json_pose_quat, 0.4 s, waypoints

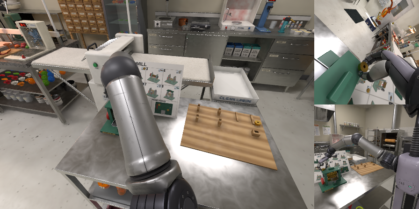R 408 -605 161, 1 1 -100, 100 -6 1, 22, tips 11 23 104, 20 59 105, 5 57 104, -8 34 55. Base. Head -78 40. Camera 68 -86 597, 16 -75 -65, -98 -21 0
{"arm": {"position": [0.408, -0.605, 0.161], "rotation": [0.001, 0.727, 0.687, 0.006], "gripper": 0.022, "thumb": [0.011, 0.023, 0.104], "index": [0.020, 0.059, 0.105], "middle": [0.005, 0.057, 0.104], "ring": [-0.008, 0.034, 0.055]}, "base": [0.000, 0.000, 0.000], "head": [-1.360, 0.699]}

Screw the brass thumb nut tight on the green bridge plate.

{"arm": {"position": [0.406, -0.606, 0.162], "rotation": [-0.003, 0.962, 0.271, 0.001], "gripper": 0.005, "thumb": [0.016, 0.054, 0.089], "index": [0.018, 0.041, 0.099], "middle": [0.005, 0.041, 0.098], "ring": [-0.008, 0.034, 0.051]}, "head": [-1.352, 0.700]}
